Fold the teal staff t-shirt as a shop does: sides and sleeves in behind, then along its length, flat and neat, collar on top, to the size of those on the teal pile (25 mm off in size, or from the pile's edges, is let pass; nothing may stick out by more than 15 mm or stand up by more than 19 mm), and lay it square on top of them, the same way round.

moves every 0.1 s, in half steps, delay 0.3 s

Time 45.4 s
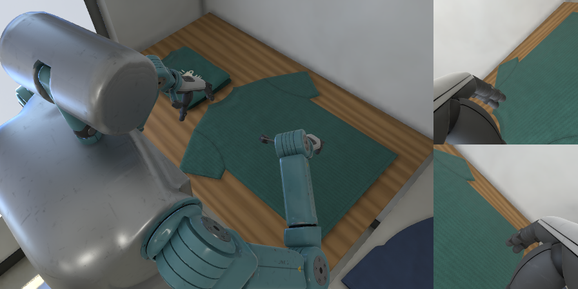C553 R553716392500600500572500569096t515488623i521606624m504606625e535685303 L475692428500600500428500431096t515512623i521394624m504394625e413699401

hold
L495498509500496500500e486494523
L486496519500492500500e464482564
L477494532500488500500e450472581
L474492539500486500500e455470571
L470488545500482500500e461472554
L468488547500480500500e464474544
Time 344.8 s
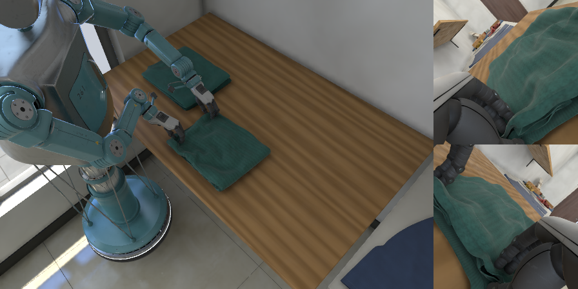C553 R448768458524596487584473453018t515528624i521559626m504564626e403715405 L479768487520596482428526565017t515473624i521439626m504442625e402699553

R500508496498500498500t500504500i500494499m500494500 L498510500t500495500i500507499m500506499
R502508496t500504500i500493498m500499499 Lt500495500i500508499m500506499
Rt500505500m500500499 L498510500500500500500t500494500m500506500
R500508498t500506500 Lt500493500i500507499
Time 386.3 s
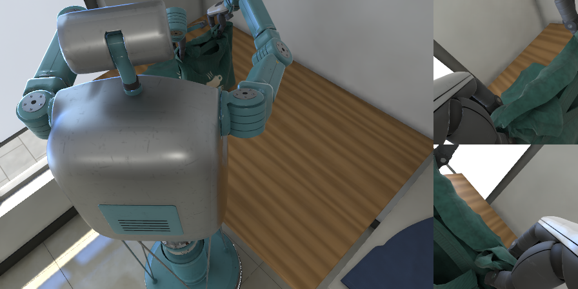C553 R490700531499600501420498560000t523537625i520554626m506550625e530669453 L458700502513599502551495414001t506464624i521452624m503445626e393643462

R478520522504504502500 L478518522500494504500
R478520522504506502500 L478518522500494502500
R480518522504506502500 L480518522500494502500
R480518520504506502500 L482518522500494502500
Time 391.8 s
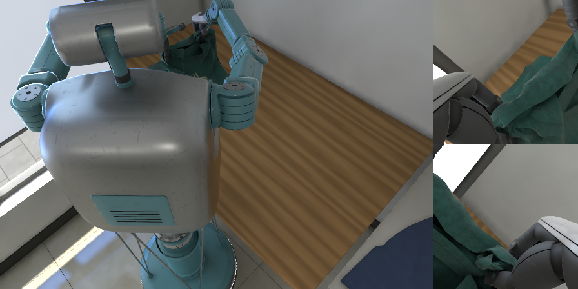C553 R472717550494599515433484573000t522537625i521554626m506550625e516677459 L440717520518598497548488413001t506464624i521452624m503445626e378653470

R524500476 L524500474 B512512499
R524500476 L522500476 B512512499
R524500476 L522500474498500500500 B511512500
R526500473 L524498474 B511512500
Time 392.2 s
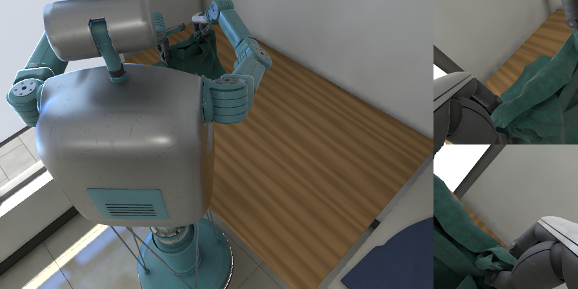C553 R472717550494599515433484573000t522537625i521554626m506550625e520680461 L440717520518598497548488413001t506464624i521452624m503445626e376652475

R524498474 L526498473 B512512500
R524500474 L524500474 B512512500
R524500476 L524502476 B511511500
R524500476 L524500474 B511511500
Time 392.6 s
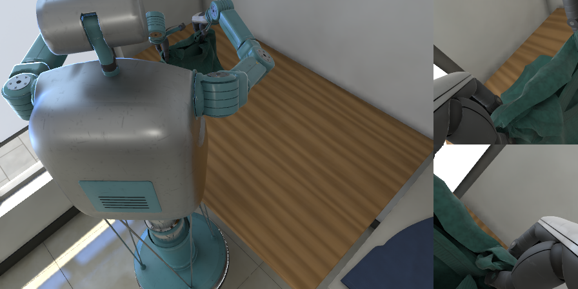C553 R472717550494599516433484573000t522537625i521554626m506550625e522683462 L440717520518598496548488413001t506464624i521452624m503445626e375652480

R522498476 L524498474 B511511500
R520500478 L520500478 B511511500
R520502480 L518500480 B510510500
R520500480 L518500480 B509509500
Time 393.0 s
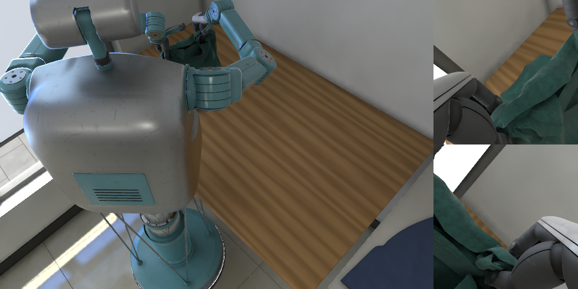C553 R472717549494599515433484573000t522537625i521554626m506550625e523685462 L440717520518598496548488413001t506464624i521452624m503445626e373653485

R520500480 L520500478 B508509500
R516498482 L518500480e516494498 B508508500
R513500485 L513500485 B507507500
R513500487 L513500487 B506506500
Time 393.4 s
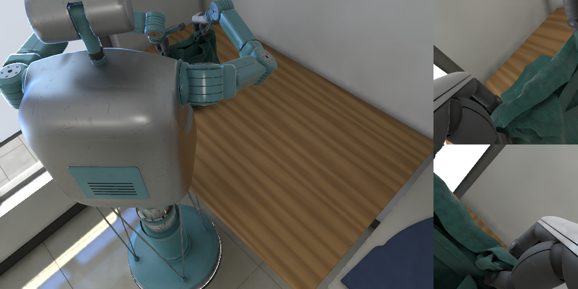C553 R473717549494599515433484573000t522537625i521554626m506550625e524686463 L440717520518598496548488413001t506464624i521452624m503445626e373653489

R513500487 L513498487 B506506500
R509498489 L509498489 B505505500
R507500493 L505500493 B503504500
R506500495 L506500495 B502502500
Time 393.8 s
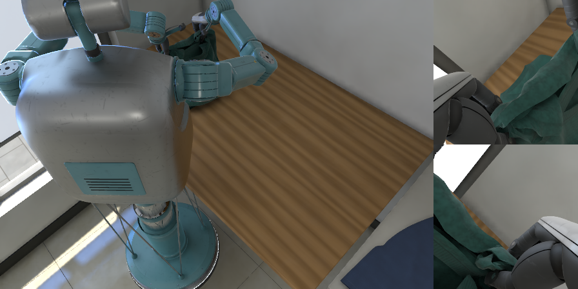C553 R472717549494599515433484573000t522537625i521554626m506550625e524686463 L440717520518598496548488413001t506464624i521452624m503445626e373653492

R504500496 B502501500
R502500498 L502500498
hold
hold
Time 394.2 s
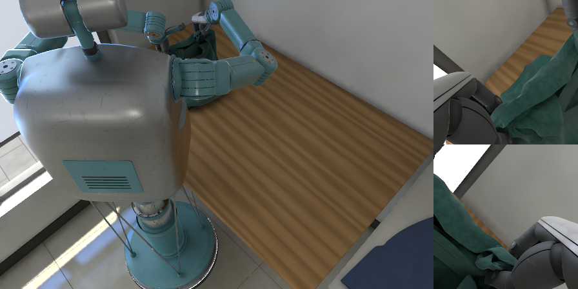C553 R472717549494599515433484573000t522537625i521554626m506550625e524686463 L440717520518598496548488413001t506464624i521452624m503445626e372653493

hold
hold
hold
hold
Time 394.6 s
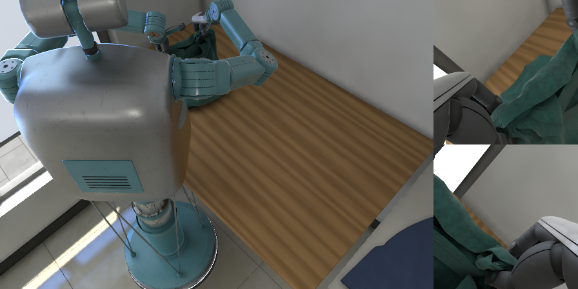C553 R472717549494599515433484573000t522537625i521554626m506550625e525686463 L440717520518598496548488413001t506464624i521452624m503445626e372653493

hold
R500498500 L500498500
Re502506502 Le498504502
R500498500e505512506 L500498500e498508504
Re507518507 Le497512506
Re507520509 Le497514506
R500496500e507522509 Le497516508
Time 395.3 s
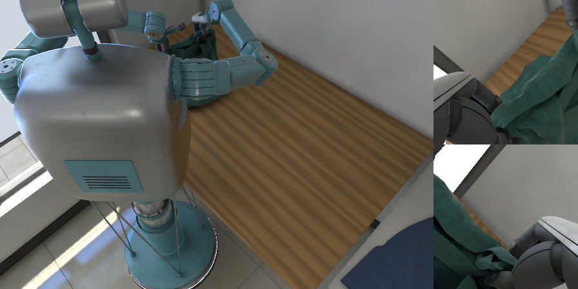C553 R472717549494599515433484573000t522537625i521554626m506550625e525687464 L440717520518598496548488413001t506464624i521452624m503445626e372654493

Re507524511 Le497518508
Re507526513 Le497520510
Re508528515 Le497522510
Re508528515 Le497520510
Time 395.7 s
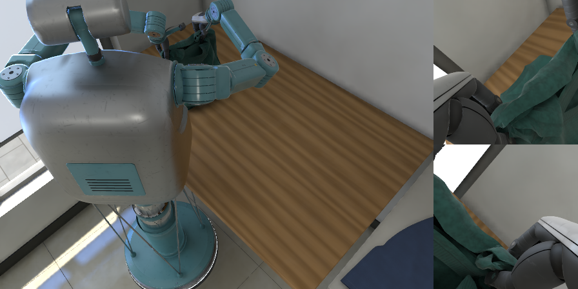C553 R472717549494599515433484573000t522537625i521554626m506550625e526692466 L440717520518598496548488413001t506464624i521452624m503445626e372657495

R500500500e505526514 Le499520508
Re505522512 Le499518508
Re503518510 L500500500e499514506
Re503514508 L500502500e501512506
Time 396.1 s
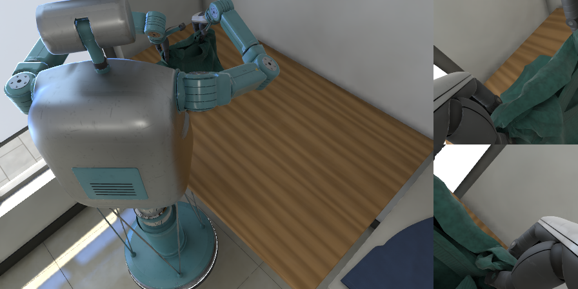C553 R472717549494599515433484573000t522537625i521554626m506550625e528698469 L440717520518598496548488413001t506464624i521452624m503445626e371661497

R500502500 Le502510504
hold
hold
hold
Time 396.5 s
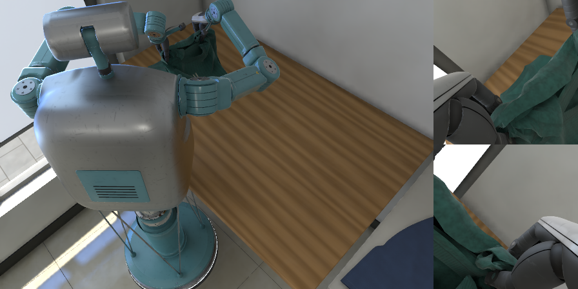C553 R472717549494599515433484573000t522537625i521554626m506550625e528701470 L440717520518598496548488413001t506464624i521452624m503445626e371664498

hold
hold
hold
R495506507498496498500 L494508505500498500500
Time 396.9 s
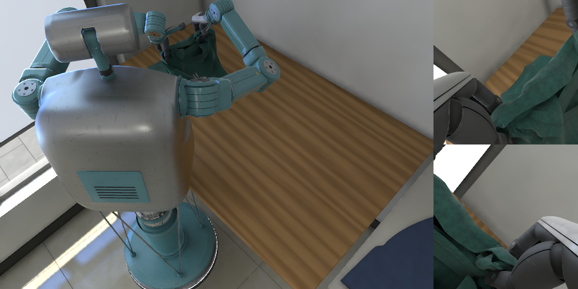C553 R472717549494599515433484573000t522537625i521554626m506550625e528701470 L440717520518598496548488413001t506464624i521452624m503445626e371664498

R489512513496494496500 L489514511498498502500
R486518517494492497500 L485520515498496502500
R486520517492490497500 L485520515498496502500
R484520518492490497500 L485520515498496502500
R482522520493490495500 L484522518498494502500
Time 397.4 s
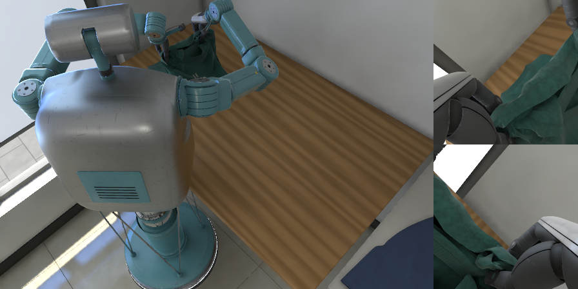C553 R471719551495599513431487571000t522537625i521554626m506550625e526701473 L439719522517598496549488414001t506464624i521452624m503445626e370666498

R482524522493492495500 L482524518
R482524522493492495500 L482524520500494502500
R482524520496494496500 L482524520498494502500
R482526520496494496500 L482526520498494502500
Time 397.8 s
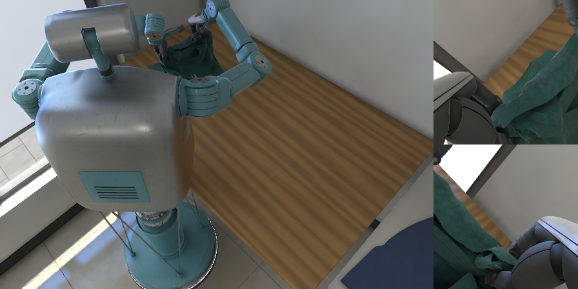C553 R468723555497600507425493566000t523537625i521554626m506550625e519700478 L436723525516599495553487416001t506464624i521452624m503445626e369668499

R482528520 L480528520498494502500
R480526522498500496500 L482528520498494502500
R480526522498500496500 L482528520498494502500
R480526520498500496500 L482526520498494502500e496508500
